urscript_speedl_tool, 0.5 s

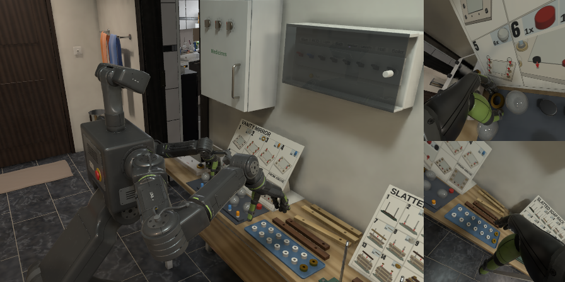R 165 624 923, -1 100 0, 84 1 55, 96, tips 15 -12 123, 21 106 124, 4 106 125, -13 107 122, -28 104 102. L 15 812 1518, 0 100 0, -30 0 -95, 41, tips 15 -19 124, 24 -75 125, 7 -75 125, -10 -40 66, -22 -39 59. Base. Camera 831, 0 38 92, 100 0 0

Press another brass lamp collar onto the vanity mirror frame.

speedl(in_tool([0.000, 0.000, 0.000, 0.00, 0.00, 0.00]), a=5) # right
rq_move(0) # right
set_thumb([0.000, 0.000, 0.000]) # right
set_index([0.000, 0.000, 0.000]) # right
set_middle([0.000, 0.000, 0.000]) # right
set_ring([0.000, 0.000, 0.000]) # right
set_little([0.000, 0.000, 0.000]) # right
speedl(in_tool([0.000, 0.000, 0.000, 0.00, 0.00, 0.00]), a=5) # left
rq_move(171) # left
set_thumb([0.000, -0.008, 0.000]) # left
set_index([0.000, 0.009, 0.000]) # left
set_middle([0.000, 0.008, 0.000]) # left
set_ring([0.000, 0.000, 0.000]) # left
set_little([0.000, 0.000, 0.000]) # left
set_base([0.000, 0.000, 0.000])
